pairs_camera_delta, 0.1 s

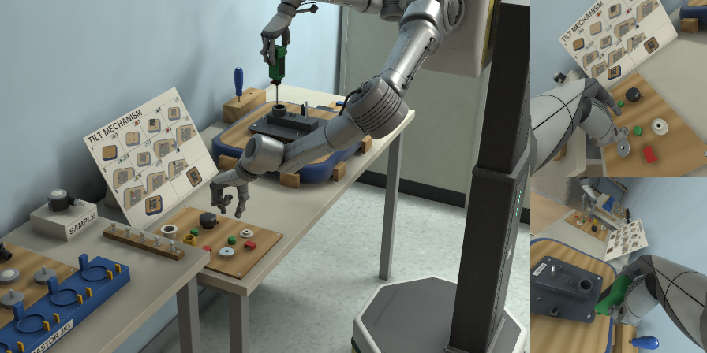R 39 -390 2496, 1 89 45, -69 33 -64, 35, tips 15 25 133, 28 76 135, 8 77 135, -11 47 60. L -90 90 1966, 1 88 47, 88 22 -43, 15, tips 15 -29 134, 16 -72 135, 7 -47 80, -11 -43 71. Base. Camera 1116, 0 -88 -48

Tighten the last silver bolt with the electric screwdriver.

R: position x=-13 y=-3 z=-28 rotation rx=+0.0 ry=+0.9 rz=+0.4 grip=-15 thumb thumb_x=+4 thumb_y=+48 thumb_z=-23 index index_x=-5 index_y=-26 index_z=-9 middle middle_x=-3 middle_y=-25 middle_z=-10 ring ring_x=+0 ring_y=+0 ring_z=+0 | L: position x=+0 y=+1 z=+0 grip=+1 thumb thumb_x=+0 thumb_y=+0 thumb_z=+0 index index_x=+0 index_y=+0 index_z=+0 middle middle_x=-1 middle_y=+0 middle_z=+0 ring ring_x=+0 ring_y=+0 ring_z=+0 | base forward=+0 left=+0 turn_left=+0.0
